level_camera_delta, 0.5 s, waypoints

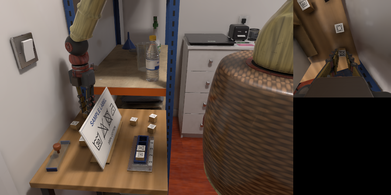R -259 442 761, 0 100 0, -93 0 37, 25. Camera 483, 0 45 89, 100 1 0

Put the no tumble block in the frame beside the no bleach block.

R563336447500486500494
